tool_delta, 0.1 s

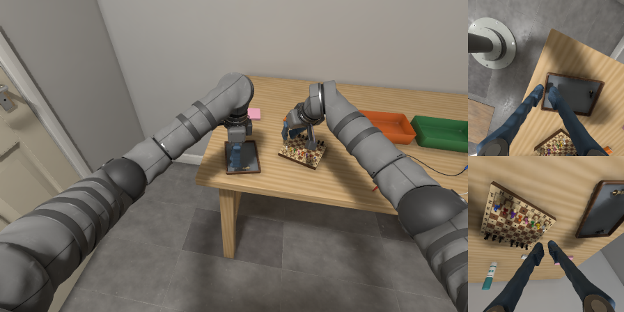R 191 548 645, -13 87 48, -97 -2 -23, 10. L 5 560 530, 0 100 0, -6 0 100, 12. Camera 629, 0 71 70, 100 0 0

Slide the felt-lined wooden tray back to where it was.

R500501499500500500500 L500500500500500500500
